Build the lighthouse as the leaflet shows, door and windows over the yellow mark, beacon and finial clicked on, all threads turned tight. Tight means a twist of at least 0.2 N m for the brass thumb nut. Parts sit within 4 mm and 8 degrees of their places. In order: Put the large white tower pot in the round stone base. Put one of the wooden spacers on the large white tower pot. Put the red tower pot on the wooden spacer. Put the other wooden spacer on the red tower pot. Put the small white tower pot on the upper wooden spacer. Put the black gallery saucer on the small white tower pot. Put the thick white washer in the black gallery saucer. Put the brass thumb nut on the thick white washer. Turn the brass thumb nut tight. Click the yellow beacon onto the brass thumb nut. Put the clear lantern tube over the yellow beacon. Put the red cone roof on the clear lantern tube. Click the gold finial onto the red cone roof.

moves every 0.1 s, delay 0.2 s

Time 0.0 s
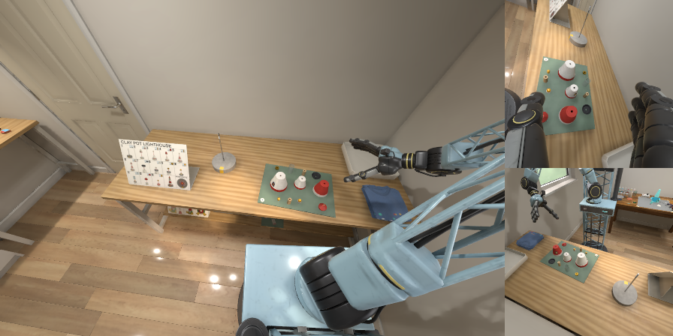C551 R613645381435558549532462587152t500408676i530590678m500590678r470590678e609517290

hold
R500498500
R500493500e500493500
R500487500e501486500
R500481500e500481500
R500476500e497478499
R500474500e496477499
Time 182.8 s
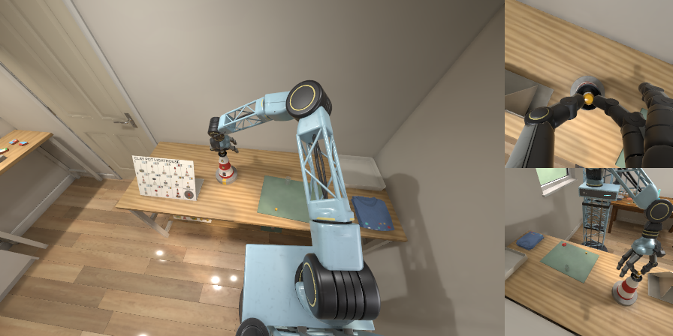C551 R447693447490592539597500524013t500480675i530595676m500517677r470595676e544572375

R500501500t500525488m500461478
R500502500t500526488m500460478
R500504500m500460477
R500505500
R500507500
R500508500
R500510500
R500511500
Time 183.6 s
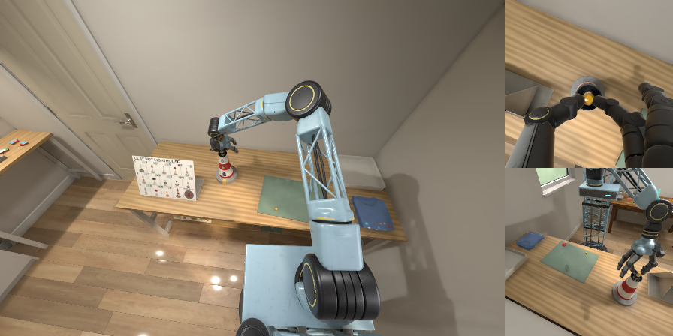C551 R446694447490591539597500524013t500481675i530595676m500517677r470595676e543572376

R500501501500500500500
R500501500
hold
R500501500
hold
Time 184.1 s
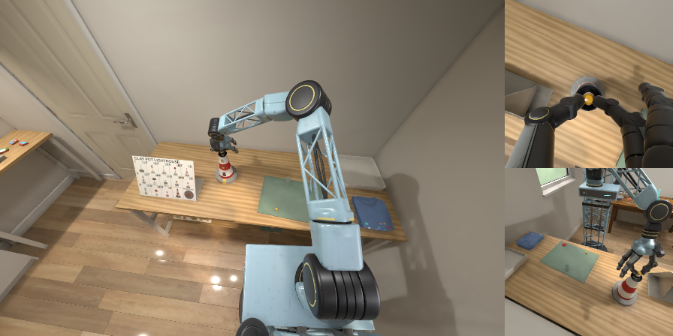C551 R447694447490591540597500524013t500480675i530595676m500517677r470595676e543572375

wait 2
R500501500499499500500t500522490m500467483
Rt500508497m500487495
Rt500499500m500499500
Rm500501500
hold
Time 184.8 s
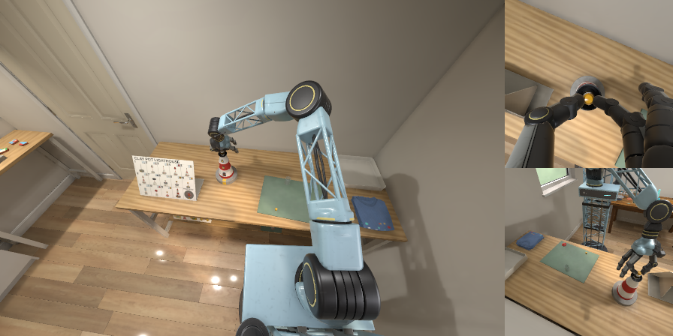C551 R446694447490592539597500525015t500479675i530595676m500518677r470595676e544572375

R500500500t500499500
R500494500t500498500m500502500
R501486500t500493500i500509496m500507500r500508496
R503475499t500489500i500517491m500512500r500517491
R509469498t500488500i500520488m500512500r500517490
R527473496501502500500t500488500i500518487m500512500r500516489
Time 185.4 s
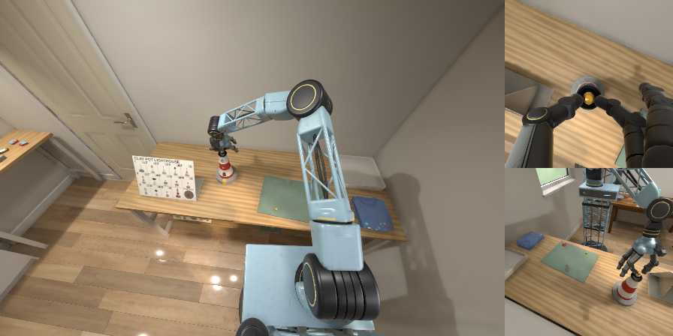C551 R447690447490592539597500525025t500474675i530600674m500523677r470599674e545569374

R546483494501504500500t500490500i500512490m500509500r500514490
R558498492501506501500i500508493
R560513491501507501500i500505496r500506495
R557523491501507500500
R556527492501508499500
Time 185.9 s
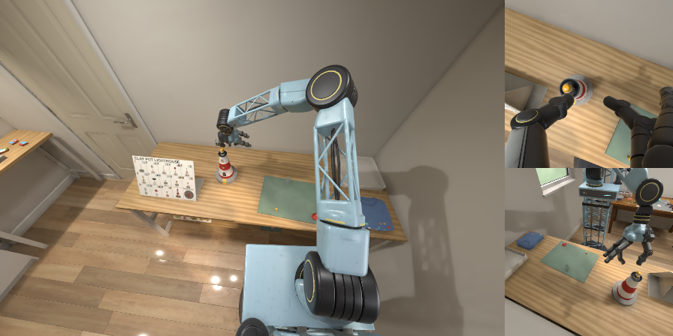C551 R467681444492591541598501518055t500460676i530622659m500538678r470623658e560557367

R556528491501508499500r500504497
R556529491501508500500e523501497
R555529492501508500500r500503498e524504499
R556530492501507500500e524507499
R555530491502507499500e525509499
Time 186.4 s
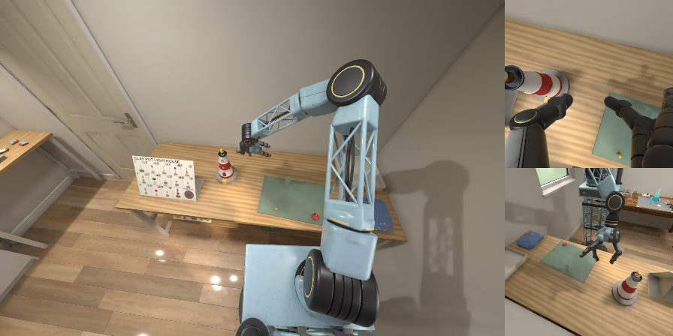C551 R498696440498590544600501504056t500459676i530624657m500538678r470624657e573556364

R555530491502508499500e526513501
R555529491502508499500e530515501
R555530491501508500500
R555531491501508500500
R554531492502507499500
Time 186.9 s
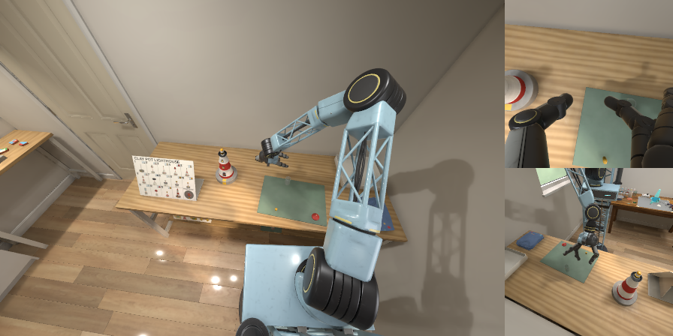C551 R528713436505588547599500490056t500459676i530624657m500538678r470624658e589563364

R551531492502507499500e536526498
R548530492501506499500e536527497
R540527494501504500500e530524497
R530523496501502500500
R518519497
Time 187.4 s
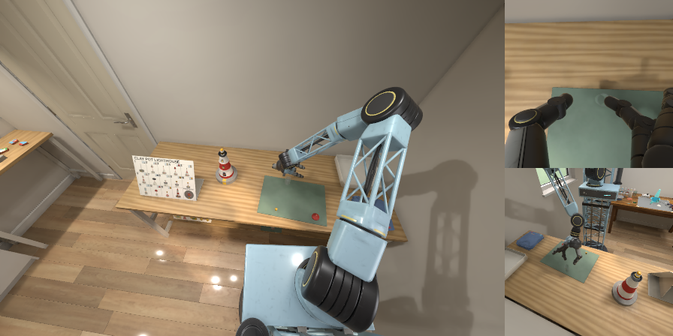C551 R556729432511587548598500478056t500459676i530624657m500538678r470624658e606575363

R509515498
R504509499
R502504500
R500502500
hold
